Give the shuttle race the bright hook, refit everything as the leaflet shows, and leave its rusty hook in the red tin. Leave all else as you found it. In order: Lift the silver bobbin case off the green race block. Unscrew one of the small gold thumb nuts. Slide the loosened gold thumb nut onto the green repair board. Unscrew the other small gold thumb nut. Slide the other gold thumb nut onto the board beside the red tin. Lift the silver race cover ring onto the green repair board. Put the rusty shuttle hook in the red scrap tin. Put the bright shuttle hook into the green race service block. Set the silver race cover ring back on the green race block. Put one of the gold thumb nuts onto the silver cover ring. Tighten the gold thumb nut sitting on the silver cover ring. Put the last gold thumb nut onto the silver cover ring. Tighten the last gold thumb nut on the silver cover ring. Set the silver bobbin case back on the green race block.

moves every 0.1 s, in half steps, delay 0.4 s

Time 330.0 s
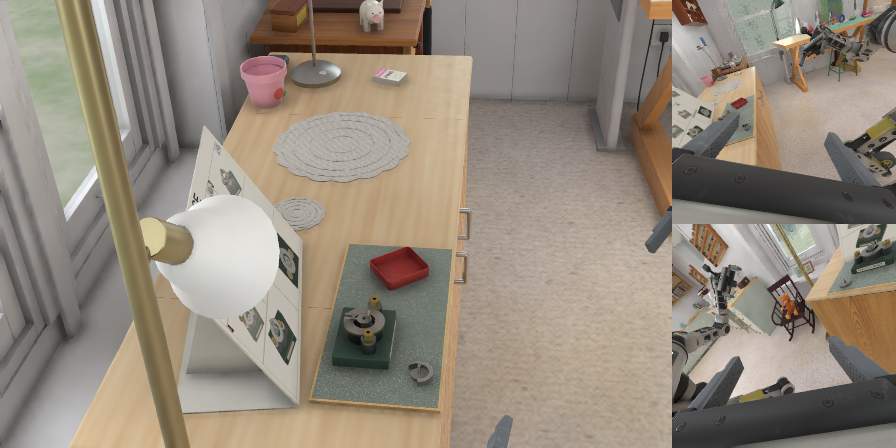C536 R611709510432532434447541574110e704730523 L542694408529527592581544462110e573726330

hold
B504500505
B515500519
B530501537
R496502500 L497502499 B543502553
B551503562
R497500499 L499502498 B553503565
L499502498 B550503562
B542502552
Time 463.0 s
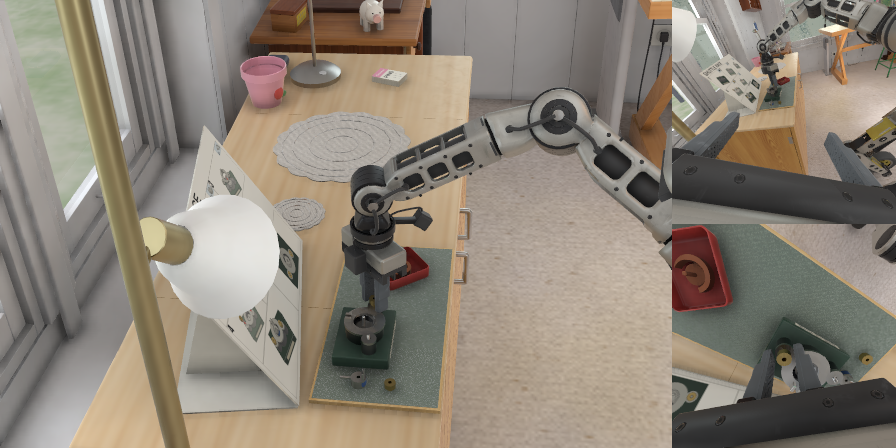C536 R498741528500600500555500416025e565660525 L515694380499527596589544488110e568726315

R500500500501384502500
R500500500501384502500
R500500500501382502500
R500500500500382500500e505518513
R500500500500384500500
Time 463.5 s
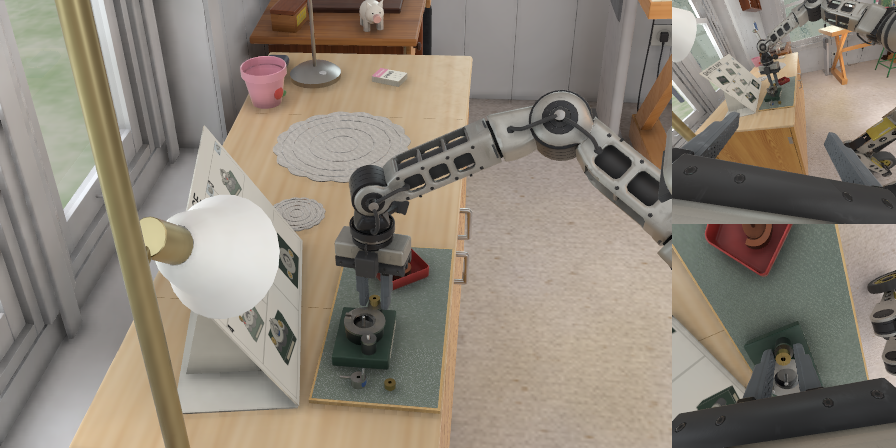C536 R498741527500600499597500477025e567663528 L515694380499527596589544488110e568726315

R500500500501384502500
R500498500501382502500
R500500500500382500500e503516510
R500500500500384500500
R500500500500384500500e501502502
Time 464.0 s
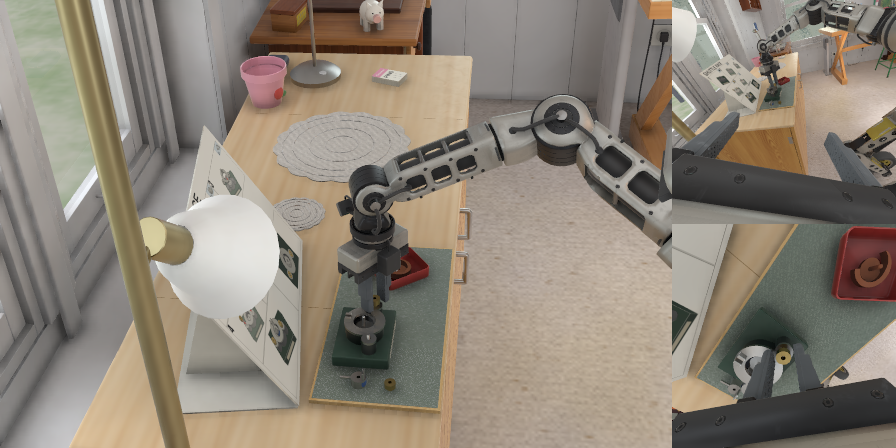C536 R498741528500600499567500575025e568667532 L515694380499527596589544488110e568726315

R500500500501384502500
R498498501501382502500
R500500500500382500500e499500498
R499500498500384500500
R499498498500384500500
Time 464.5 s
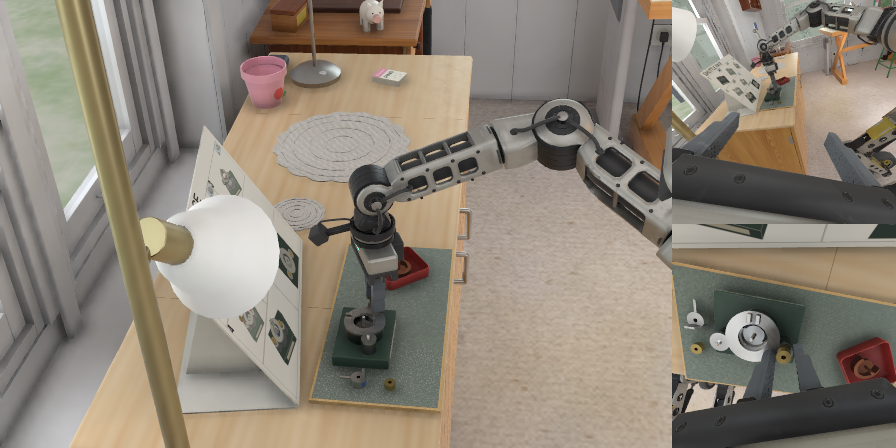C536 R498741528500600499466501594025e568669533 L515694380499527596589544488110e568726315

R501500502500384500500e500500500
R500500500500382500500
R500498500501390502500
R501500502500430500500
hold
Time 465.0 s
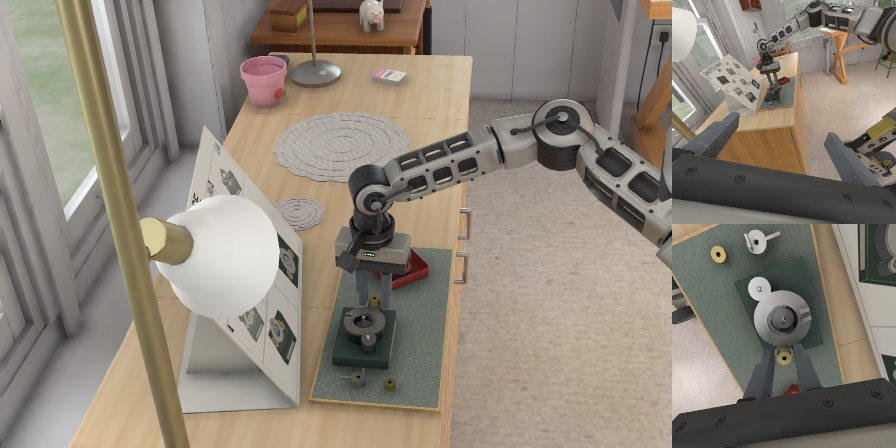C536 R498741527500600500401500516025e568670533 L515694380499527596589544488110e568726315

R499500498500496500500
hold
R500500500500500500475
hold
hold
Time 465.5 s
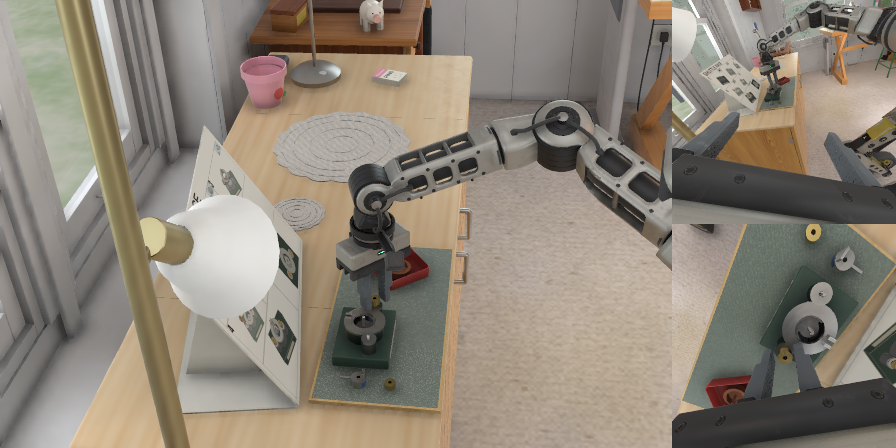C536 R498741528500600499417500445025e569670534 L515694380499527596589544488110e568726315

hold
R500500500500508500500
R500500500500546500500
R500500500500586500500
R501500502499608498500
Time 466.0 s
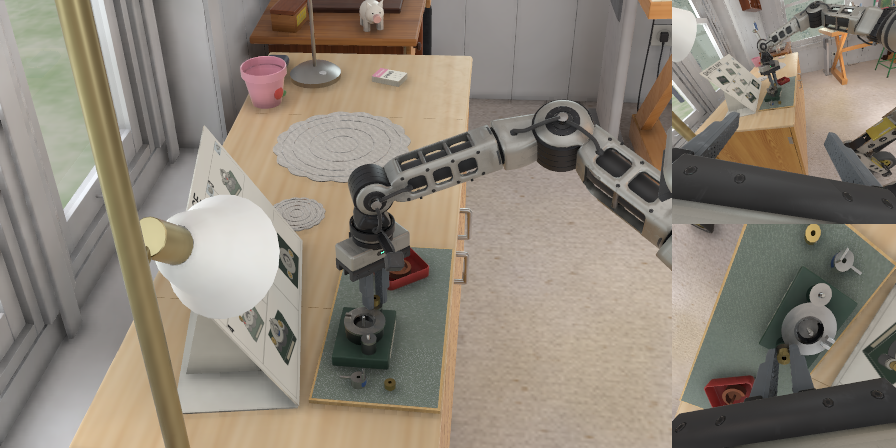C536 R498741527500600499417499445015e568670534 L515694380499527596589544488110e568726315

R501500502499612498500
R501500502500612500500
R501502502500610500500
R503502501499610498500e497492495
R503502501499612498500
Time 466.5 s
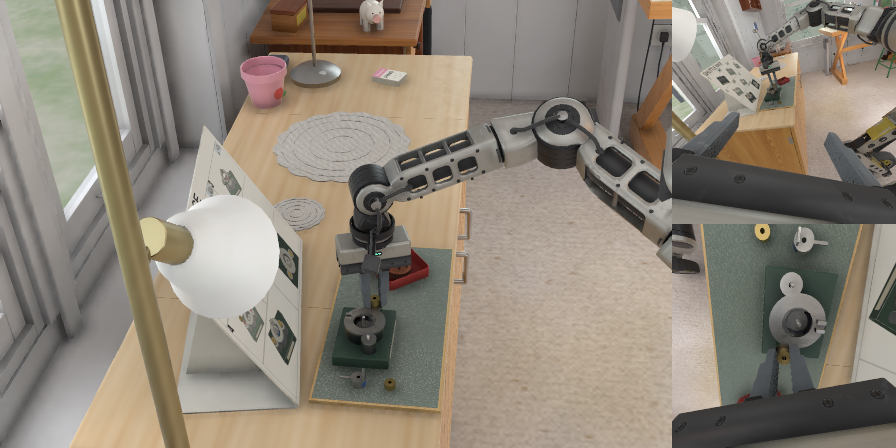C536 R498741527500600499400500494015e568668533 L515694380499527596589544488110e568726315

R503502501499612498500
R503502501499610498500
R503502501499610498500
R502502499499612498500
R502502499498612496500
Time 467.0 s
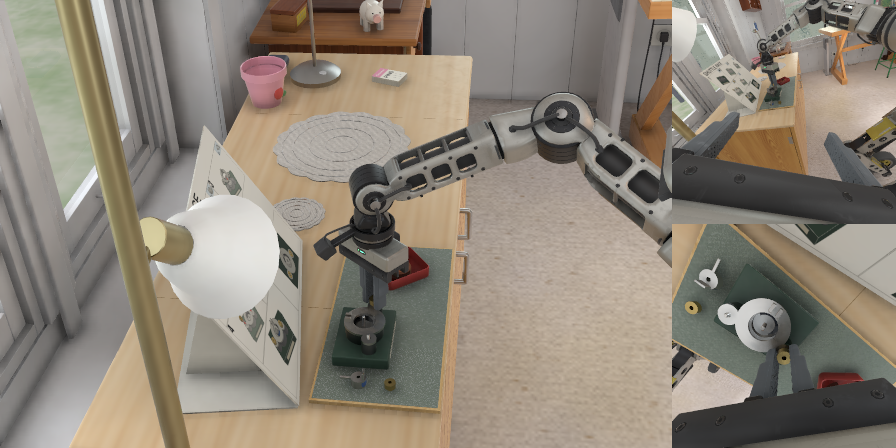C536 R498741528499600499442500582015e567665531 L515694380499527596589544488110e568726315

R502502499498610496500e496498493
R502502499499610498500e500502500
R502502499499612498500e503506505
R502502499497612499500
R502502499497612499500e501502502
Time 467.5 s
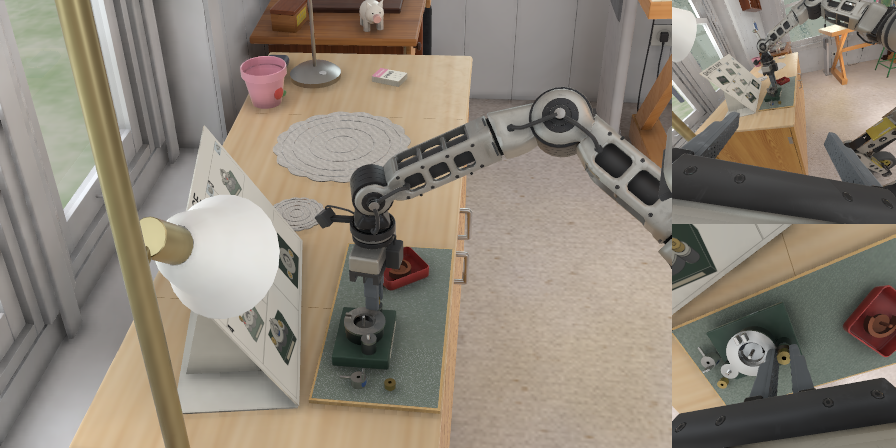C536 R498741528499600500539500592015e566661526 L515694380499527596589544488110e568726315

R502502499499610498500
R502502499499610498500e501502502
R502502499499612498500e500504504
R502502499499612498500e500506504
R502502499497612499500
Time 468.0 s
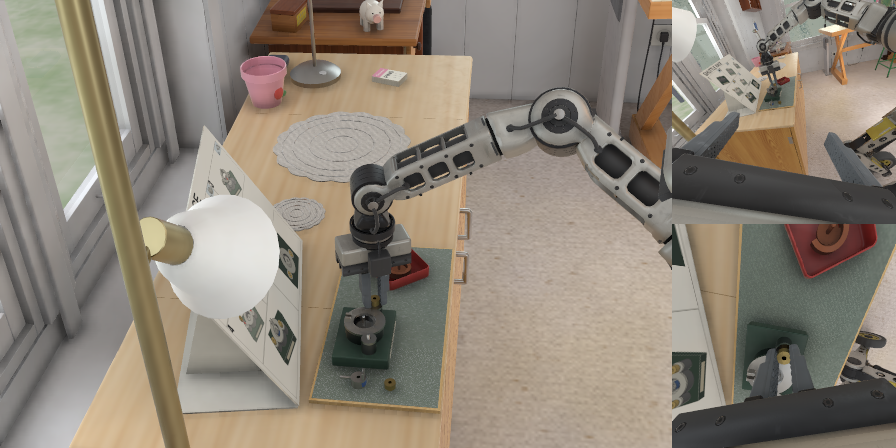C536 R498741528499600500599501515015e566661526 L515694380499527596589544488110e568726315

R502502499497604499500
R500502500499566498500
hold
hold
hold
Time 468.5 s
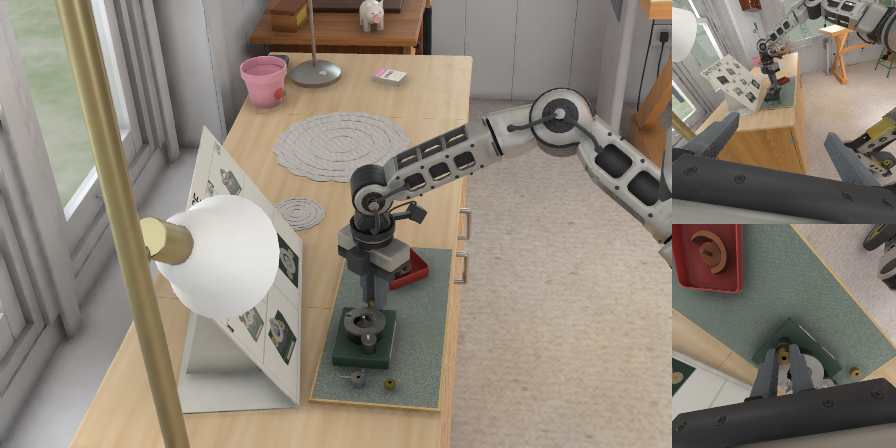C536 R498741528499600500564500423015e566661526 L515694380499527596589544488110e568726315

R500502500500500500510
hold
hold
hold
R500498500500474500500
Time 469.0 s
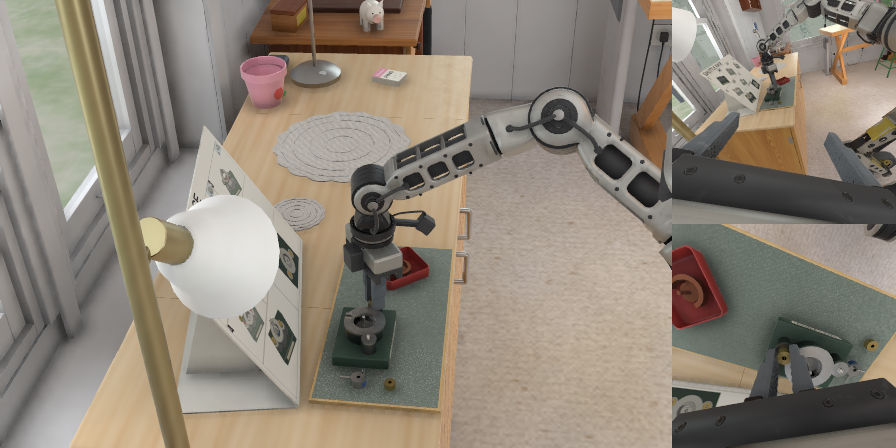C536 R498741528499600500539500408015e565659525 L515694380499527596589544488110e568726315

R500500500500430500500
R500500500500396500500e506520520
R500500500500386500500
R500500500501386502500
R500500500501384502500
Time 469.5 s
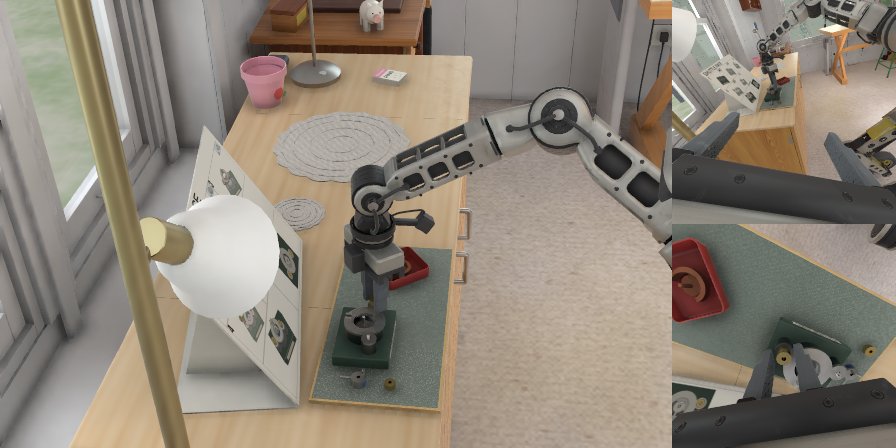C536 R498741528500600500551500414025e565659525 L515694380499527596589544488110e568726315

R500500500500384500500
R500500500500384500500e503520514
R500500500501384502500
R500500500501386502500
R500500500500386500500
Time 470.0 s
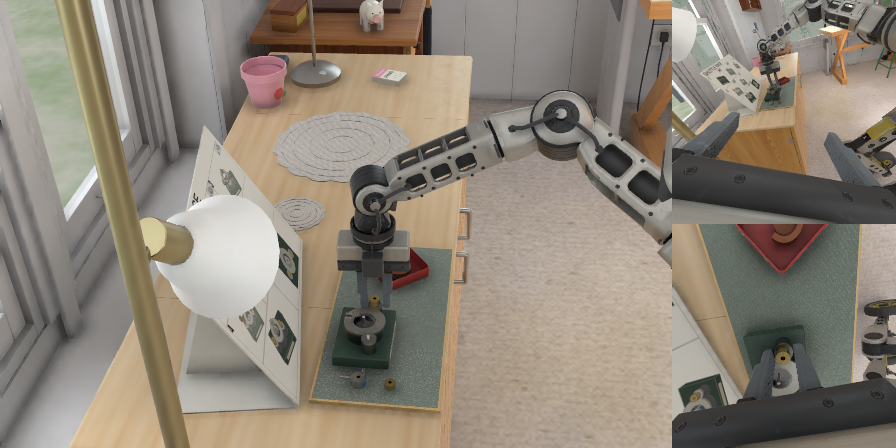C536 R498741528500600499600500501025e567664529 L515694380499527596589544488110e568726315

R500500500500384500500
R498500501501384502500e504518512
R499500498501384502500
R500502500500386500500e501504502
R500500500500386500500
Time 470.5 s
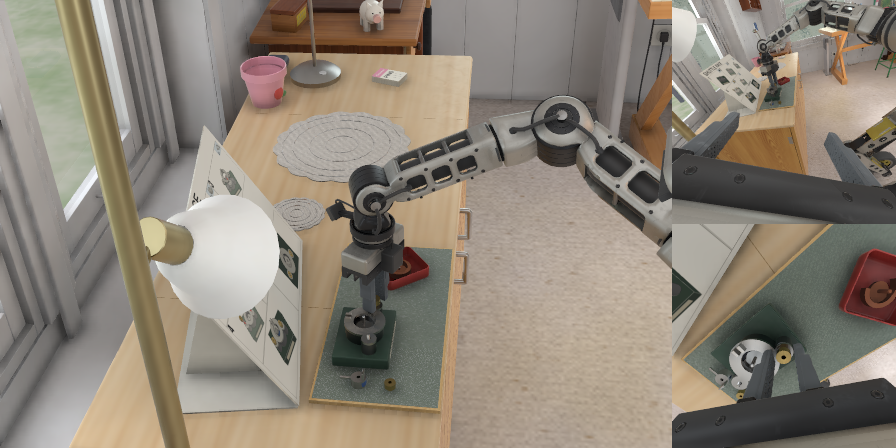C536 R498741528500600499548501587025e568667532 L515694380499527596589544488110e568726315

R500498500500384500500
R501500502500384500500e502496499
R500500500500384500500
R499500498501384502500
R500502500500386500500e500502500
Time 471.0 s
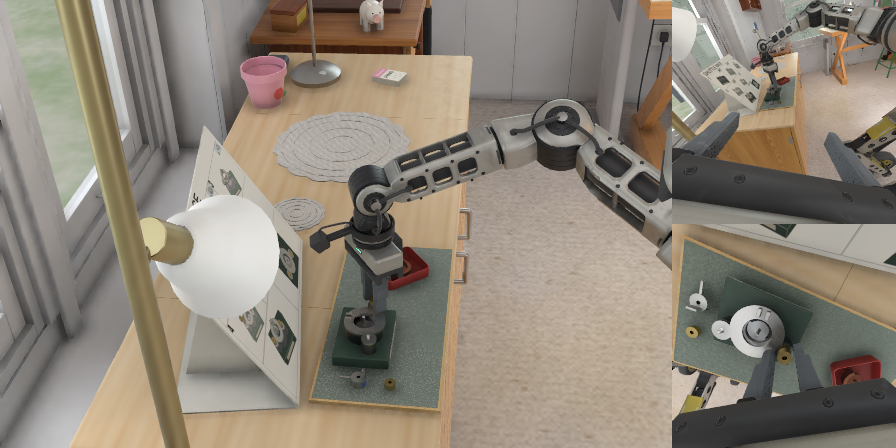C536 R498741527500600500448500585025e568670533 L515694380499527596589544488110e568726315

R500500500500386500500
R499498498500384500500
R500500500500384500500e501496497
R500500500500384500500
R500498500501384502500
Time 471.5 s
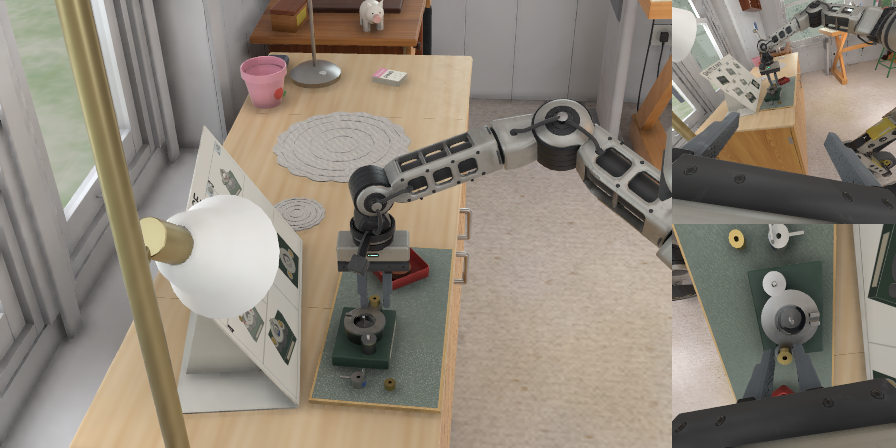C536 R498741528500600500400500496025e568670533 L515694380499527596589544488110e568726315

R501502502500410500500
R500502500500456500500
R500500500500488500500
hold
hold
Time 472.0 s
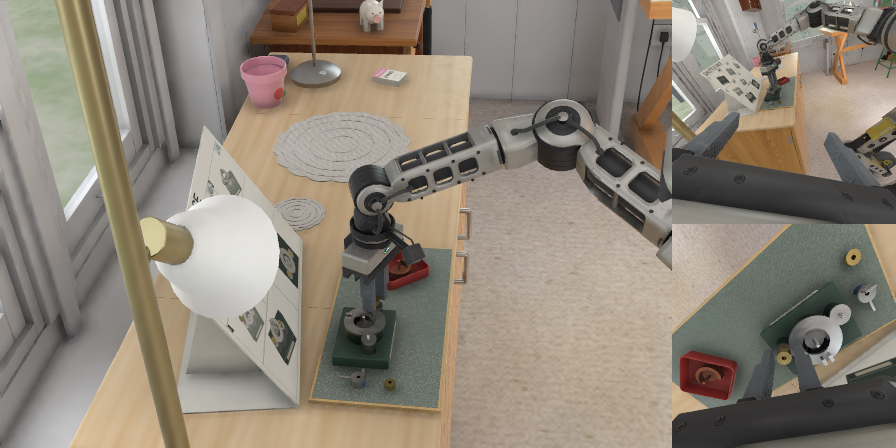C536 R498741528499600500453500412025e569670534 L515694380499527596589544488110e568726315

R500500500500502500475
hold
R500500500500500500500
hold
R500500500500524500500
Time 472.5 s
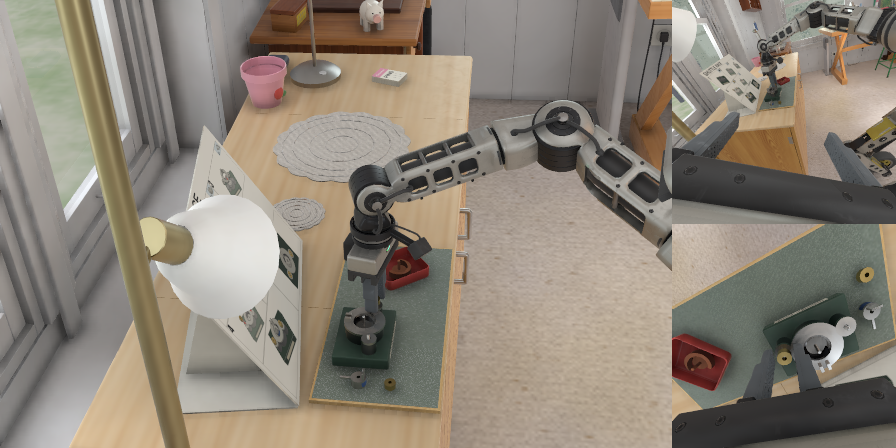C536 R498741528500600499463499407020e569670534 L515694380499527596589544488110e568726315

R500500500500566500500
R500500500499596498500
R500500500499606498500
R500500500499608498500
R501500502500608500500
R501500502500608500500e500490496
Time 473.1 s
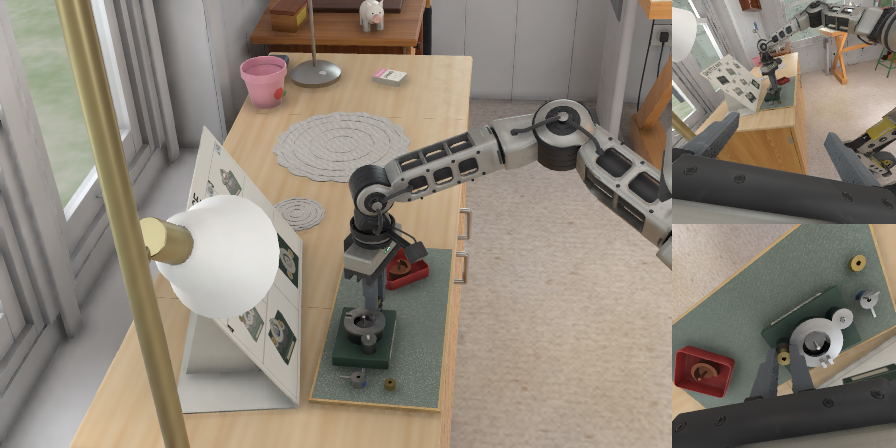C536 R498741527500600500444499417015e569670533 L515694380499527596589544488110e568726315

R501500502499608498500
R501500502499606498500
R501500502499606498500
R501500502499608498500
R503500501499608498500
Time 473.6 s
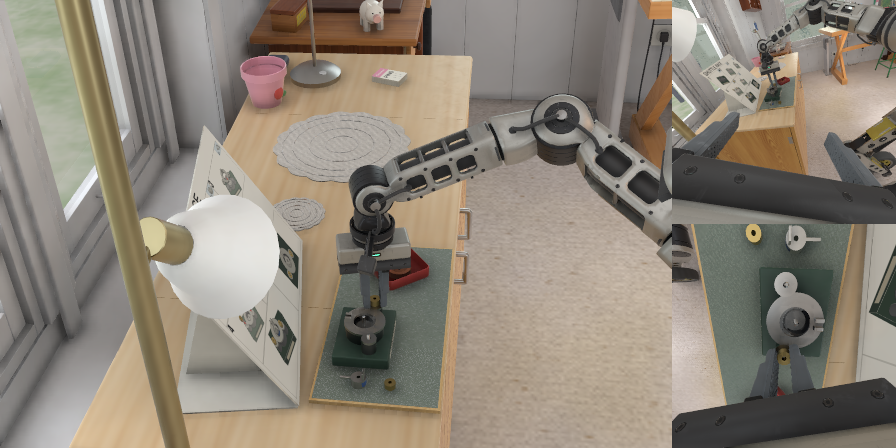C536 R498741527500600500400500501015e568666531 L515694380499527596589544488110e568726315

R503500501499608498500e498490492
R503500501499608498500
R503500501499608498500e495492491
R503500501499608498500e498496496
R502500499499608498500e499500498
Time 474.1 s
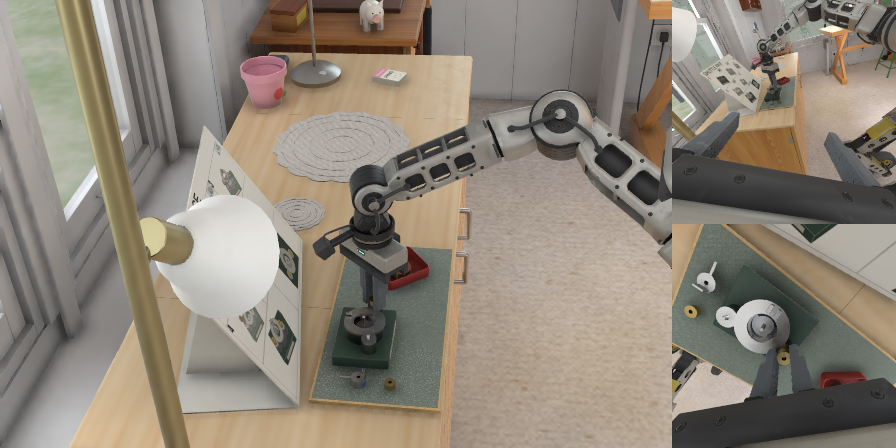C536 R498741527499600499445500584015e567663528 L515694380499527596589544488110e568726315

R502500499498608496500e500502500
R502500499496608497500e500502500
R502500499497608499500e501500502
R502500499499608498500e500500500
R502500499499608498500e500500500
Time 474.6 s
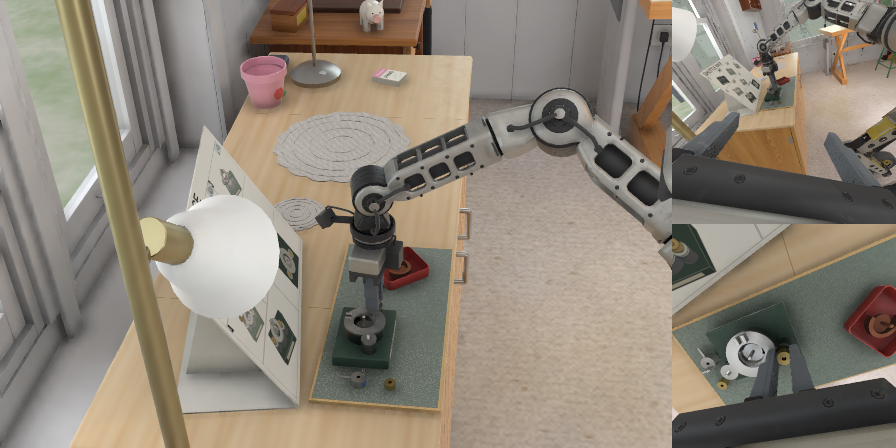C536 R498741528499600500540500592015e566661527 L515694380499527596589544488110e568726315

R502500499499598498500
R502500499499584498500e501504502
R502500499499566498500
R502500499498548501500
R502500499500530500500
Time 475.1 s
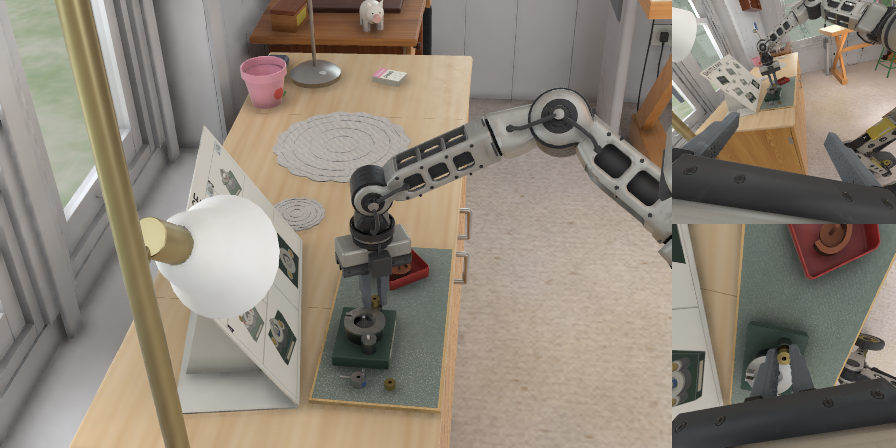C536 R498741528499600500598501518015e566661527 L515694380499527596589544488110e568726315

R502500499500516500500
hold
hold
R500500500500500500500
hold
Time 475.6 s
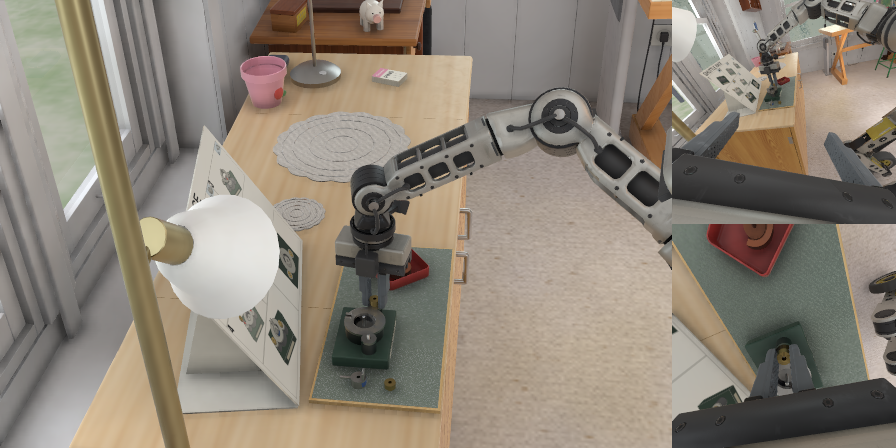C536 R498741528499600500594500466015e566661526 L515694380499527596589544488110e568726315

hold
hold
R500500500500500500511
hold
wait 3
R500494500
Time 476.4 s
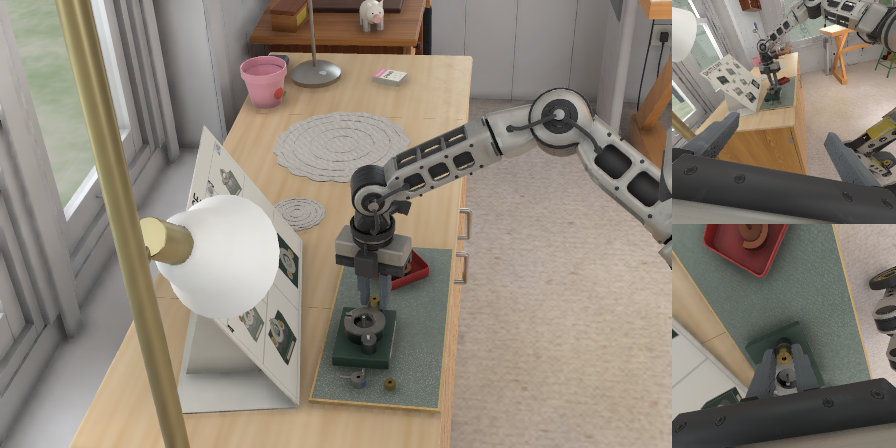C536 R498741528499600500593500463026e566660526 L515694380499527596589544488110e568726315

R502488499e506500506
R502482499e506502508
R502478499e506500508
R500482491500476500500e506500506
R503488480500446500500
R505498466500416500500
R505500454500396500500
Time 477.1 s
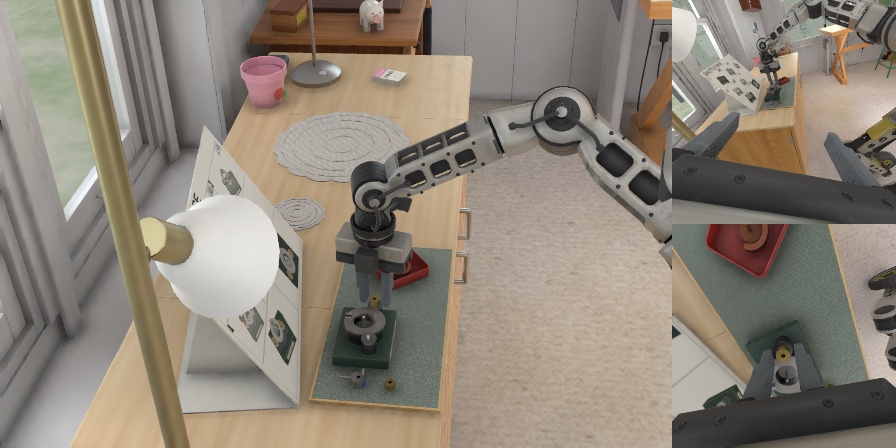C536 R498739528499600500593500463026e567660527 L515694380499527596589544488110e568726315

R507506444500386500500
R508510434500384500500e493508499
R507514428500382500500e492510498
R507518428500382500500e487510493
R506520431500382500500e485512492
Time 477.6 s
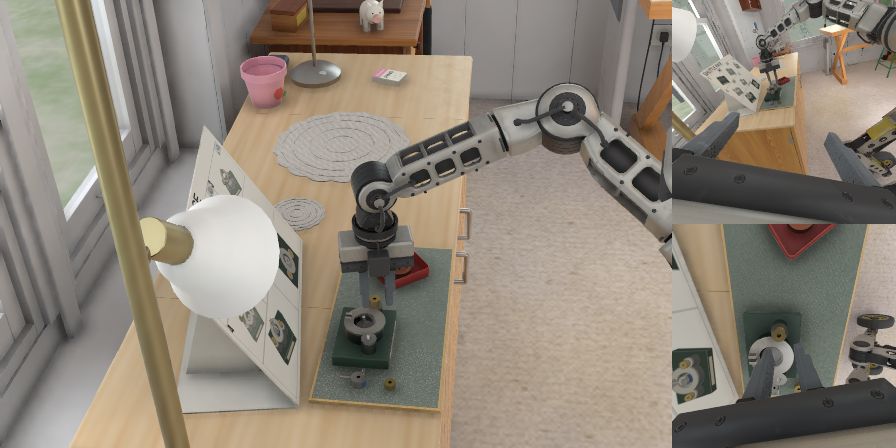C536 R499736521500600499598500518026e568660528 L515694380499527596589544488110e568726315

R506520435500384500500e485514492
R508522446500384500500e485514492
R505524459498384501500e486510491
R503522471498398501500e487512493
R502520483500416500500e493516499
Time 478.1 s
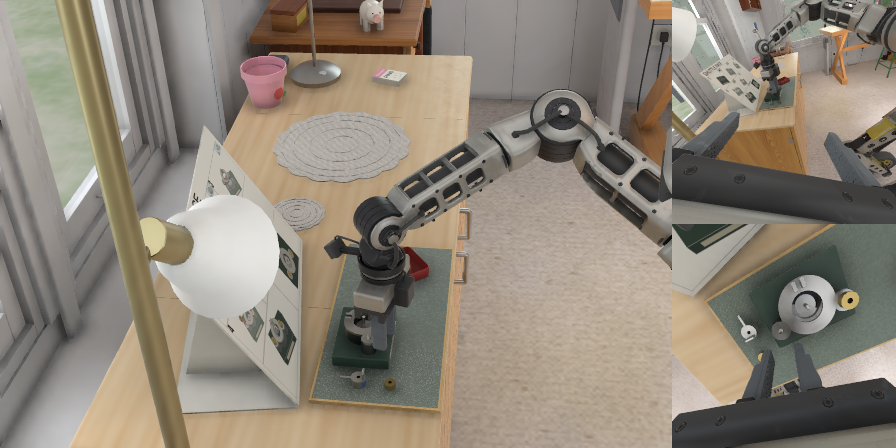C536 R501740503500600500530500595026e565663527 L515694380499527596589544488110e568726315

R501512493500448500500
hold
hold
R500500500
R500500500500500500500
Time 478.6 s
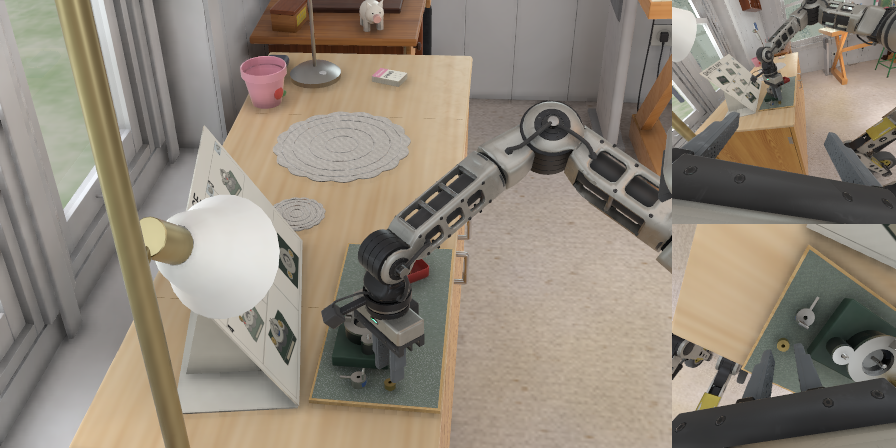C536 R502746493500600500439500579026e561666525 L515694380499527596589544488110e568726315

R500506500
R500518500
R499526503500498500500
R499526503
R500522500
R499516498
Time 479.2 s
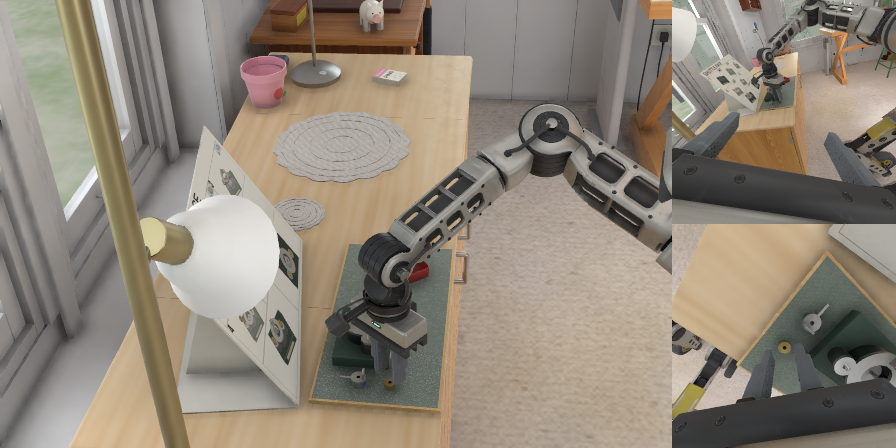C536 R502747492500600500432500573026e561667525 L515694380499527596589544488110e568726315

R499510498
R500504500
hold
hold
R500500500500500500473
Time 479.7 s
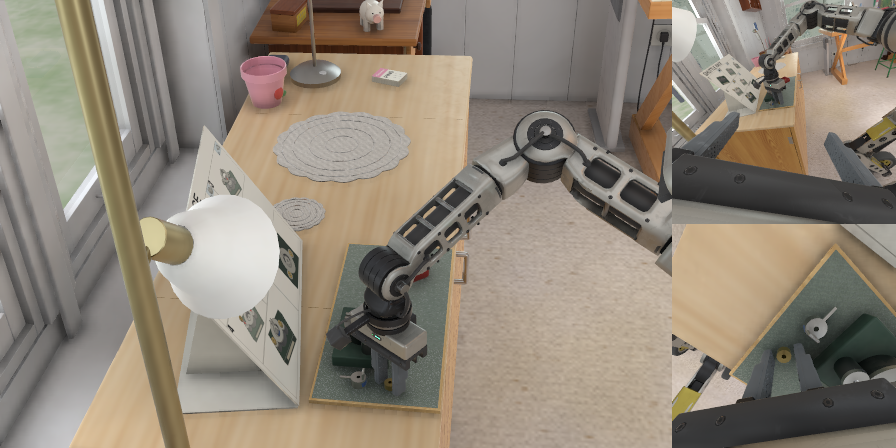C536 R502753493500600500431500573026e560669525 L515694380499527596589544488110e568726315

hold
hold
hold
hold
R500494500
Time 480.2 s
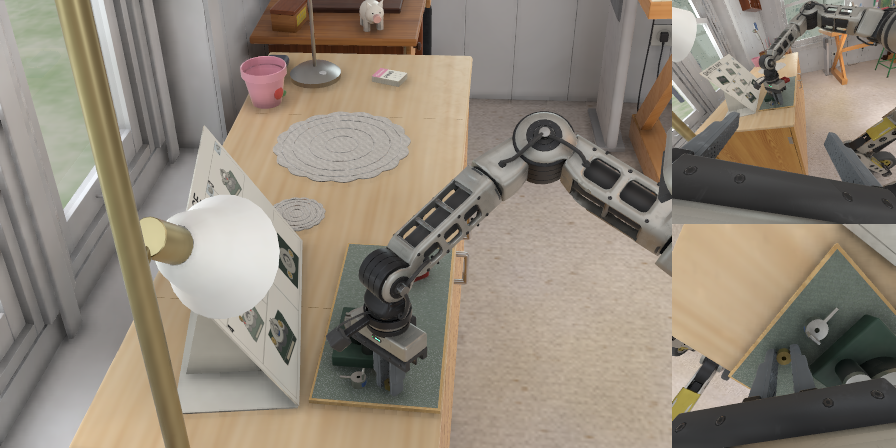C536 R502753493500600500431500573015e560669525 L515694380499527596589544488110e568726315

R500488500
R500484500500476500500
R499482503500446500500
R496476509500418500500
R492468515500398500500e510506515
R488462524500386500500e511508517
R486460533500384500500e510508515
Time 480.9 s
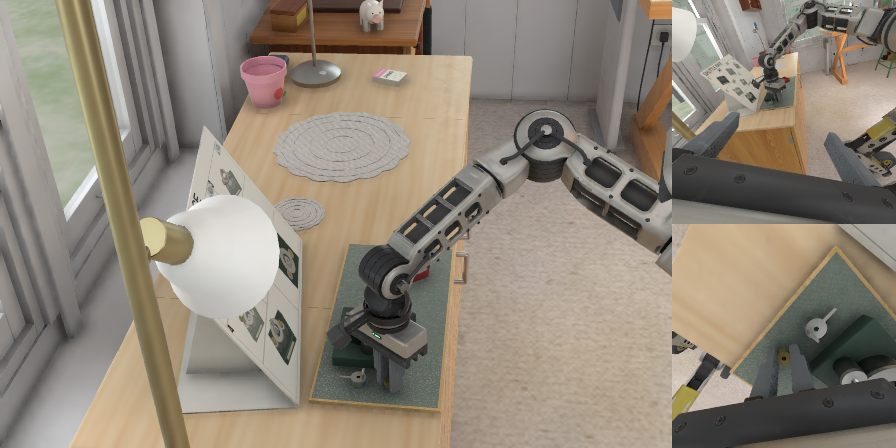C536 R502752493500600500427500568015e560669525 L515694380499527596589544488110e568726315

R482462539500384500500
R482466539500384500500
R483474536500382500500e503496501
R486482533500384500500e499496498
R488490524503398501500e500492496
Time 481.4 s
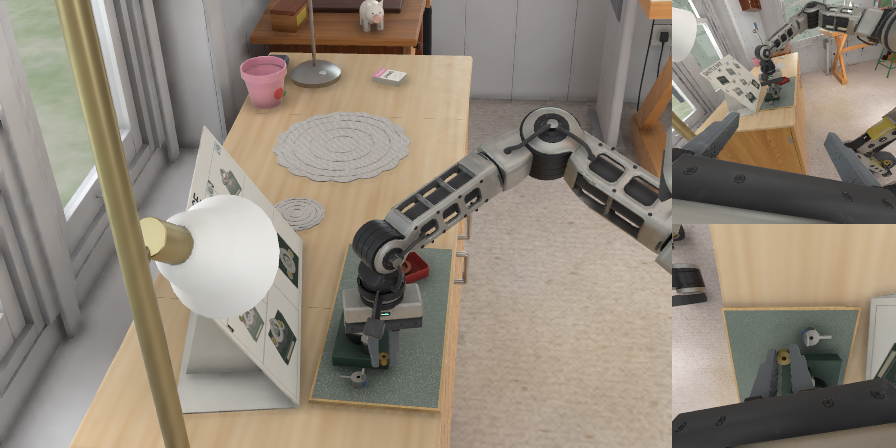C536 R500743498500600500401500484015e563670528 L515694380499527596589544488110e568726315

R492498518503416501500e497494495
R496504509500448500500
R497510504500478500500
hold
R499504498500500500500
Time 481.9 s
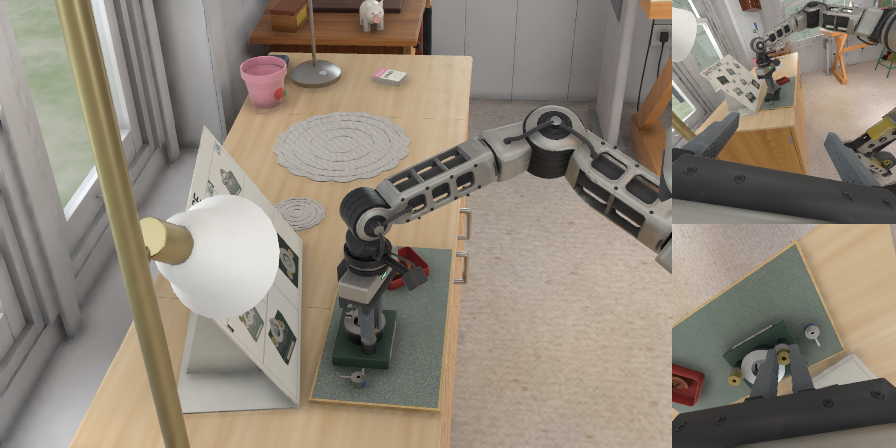C536 R496737507500600500463500407015e563669529 L515694380499527596589544488110e568726315

hold
R500500500
hold
hold
hold
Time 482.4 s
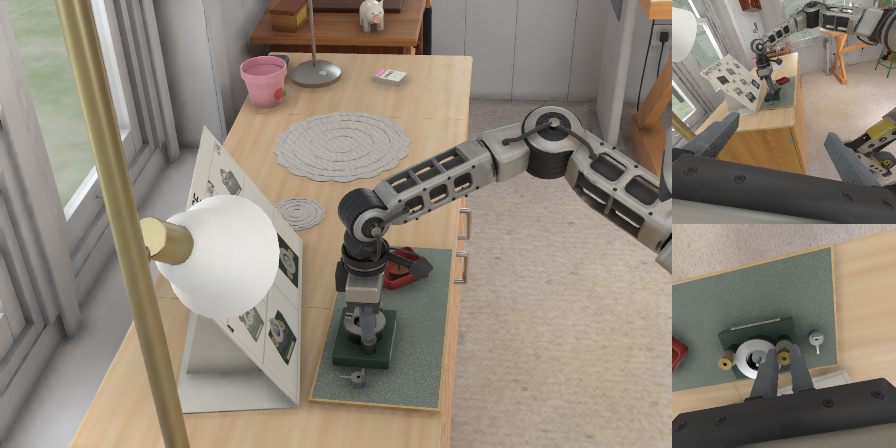C536 R495738508500600500485500401015e563670528 L515694380499527596589544488110e568726315

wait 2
R497502499
R497506499
R500508500
R501508502
R500506500
R500506500
R500504500
R500504500
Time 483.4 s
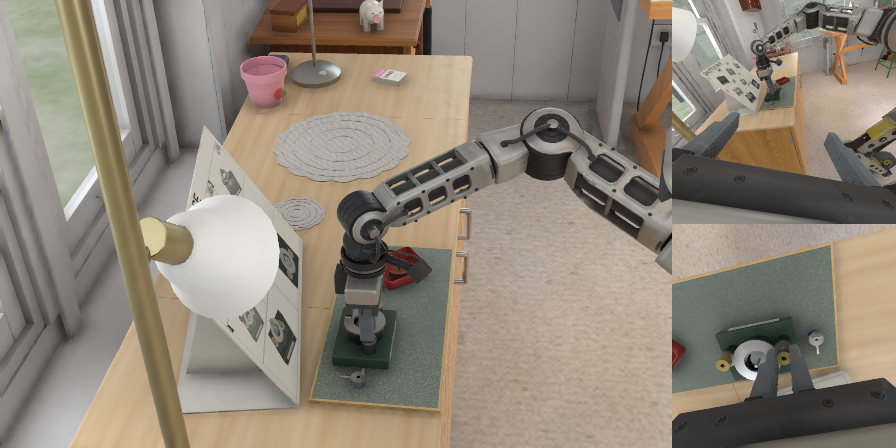C536 R495739508500600500485500401015e563670528 L515694380499527596589544488110e568726315

hold
hold
hold
R500502500500508500500
R500502500501546502500
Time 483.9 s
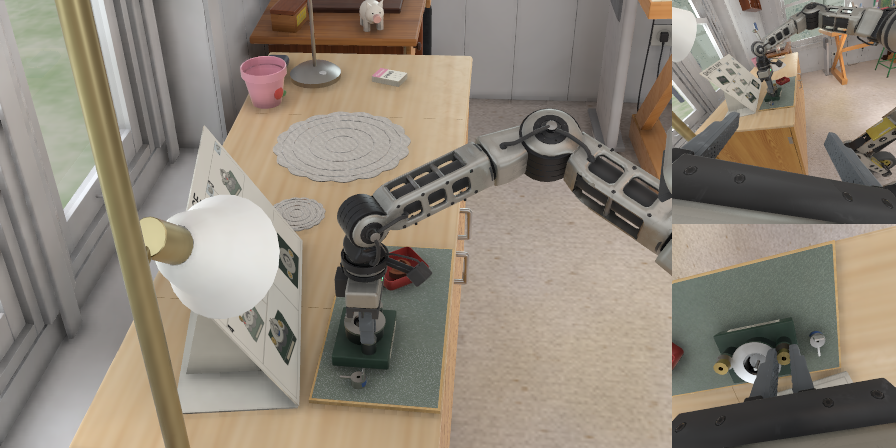C536 R495741508500600500485500401015e562671528 L515694380499527596589544488110e568726315

R500502500500588500500
R500502500500610500500
R500502500500614500500e499490494
R500502500500614500500
R500502500500614500500
R500500500500614500500
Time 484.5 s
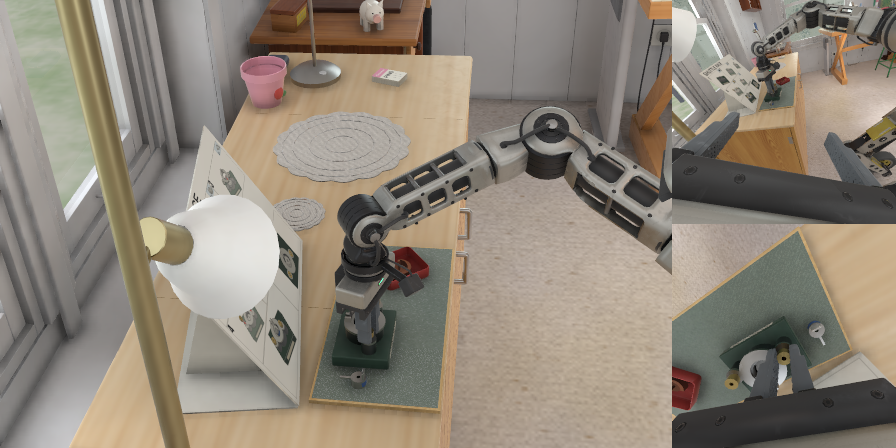C536 R495741508500600500445500416015e562669527 L515694380499527596589544488110e568726315

R500500500501614502500e499490494
R500500500501614502500
R500500500498614501500
R500500500498614501500
R500500500501614502500
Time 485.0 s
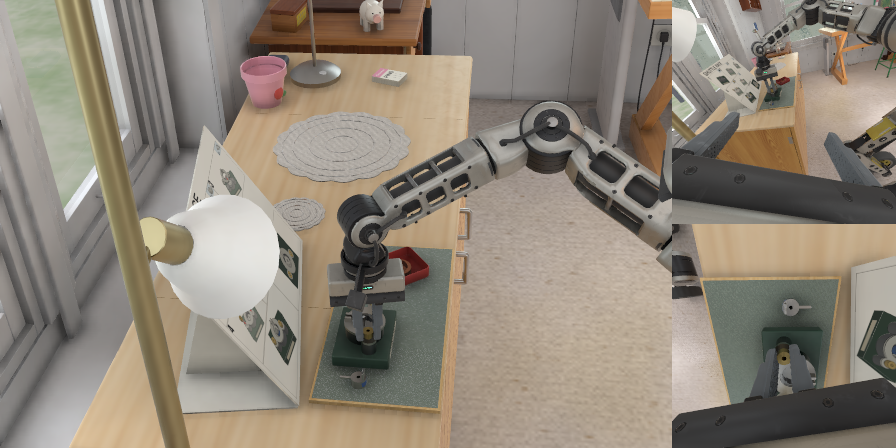C536 R495741508500600500400500505015e562666525 L515694380499527596589544488110e568726315

R500500500501614502500e499492494
R500500500500616500500
R500500500500616500500e501502502
R500500500501614502500
R500500500500614500500e502502504
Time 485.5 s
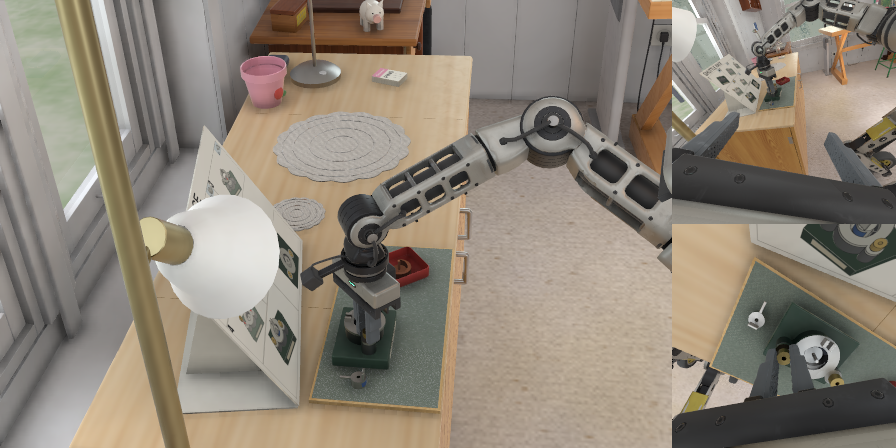C536 R495741508500600500454500589015e561662522 L515694380499527596589544488110e568726315

R500500500500614500500e502502504
R500500500500614500500e502504504
R500500500500614500500e500502500
R500500500499614503500e501500502
R500500500501614502500e500498500
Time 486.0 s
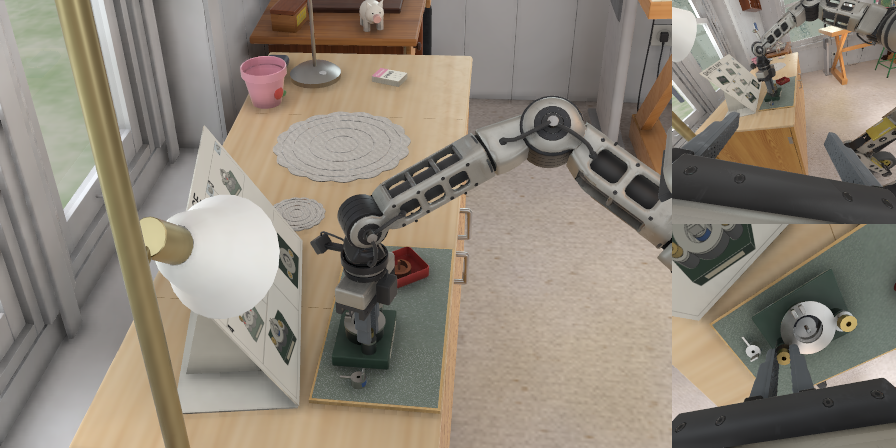C536 R495741508500600500555500584015e561662522 L515694380499527596589544488110e568726315

R500500500498614501500
R500500500498614501500e500498500
R500500500500614500500
R500500500500608500500e498494492
R500500500500568500500
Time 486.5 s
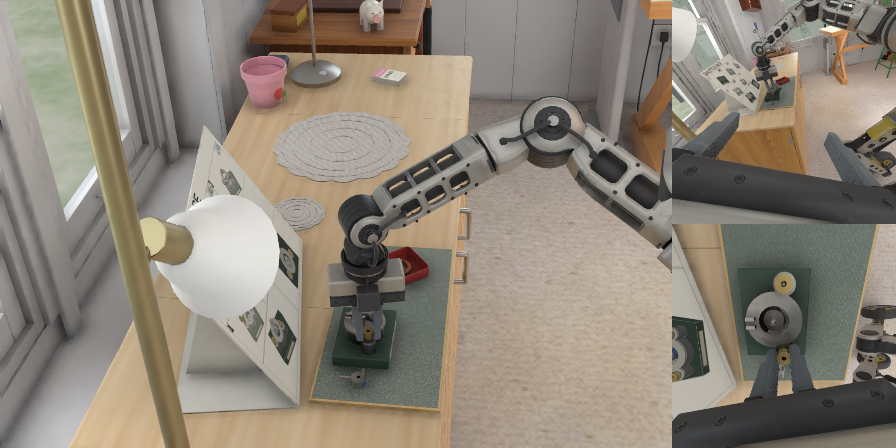C536 R495741508500600501600500495015e561662522 L515694380499527596589544488110e568726315

R500500500500526500500
hold
hold
R500500500500500500510
hold
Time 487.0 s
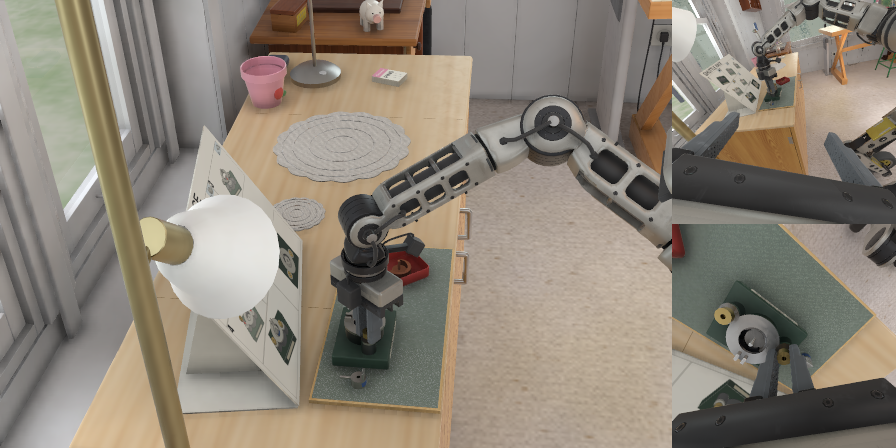C536 R495741508500600500564500424015e561660521 L515694380499527596589544488110e568726315

R500500500500492500500
R500500500500454500500
R500500500500410500500
R500500500500388500500
R500500500500386500500e504518516
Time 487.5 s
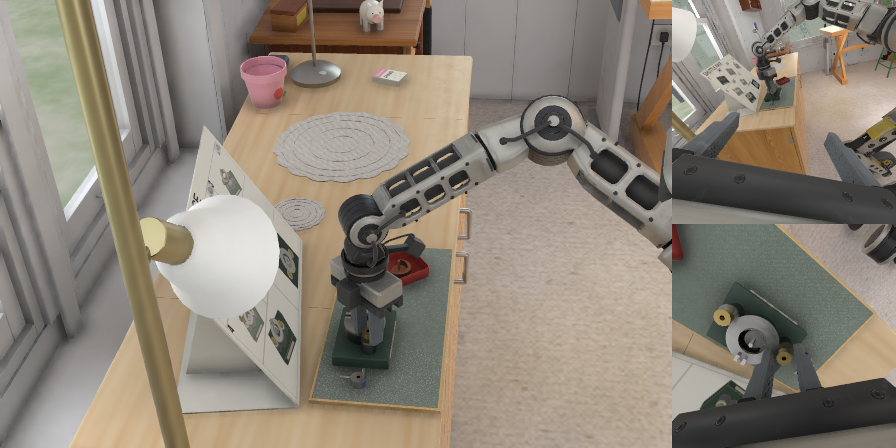C536 R495741508500600500564500423025e561660521 L515694380499527596589544488110e568726315

R500500500500386500500
R500500500500384500500
R500500500500384500500
R500500500500384500500e502518512
R500500500502384499500
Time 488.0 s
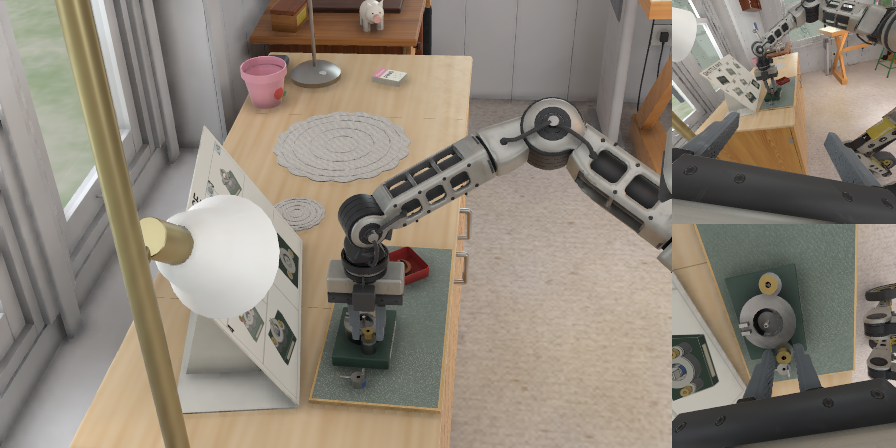C536 R495741508500600500600500497025e562663523 L515694380499527596589544488110e568726315

R500500500501386502500
R500500500500386500500
R500500500500384500500e501516511
R499500498500384500500
R500500500500384500500
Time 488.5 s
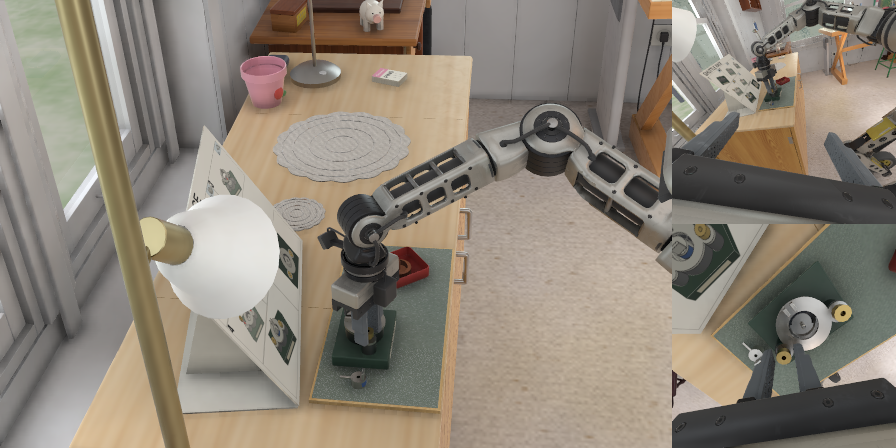C536 R495741508500600501551499586025e562667526 L515694380499527596589544488110e568726315

R500500500502386499500
R500500500502386499500
R500500500500384500500e502496499
R500500500500384500500
R500498500500384500500
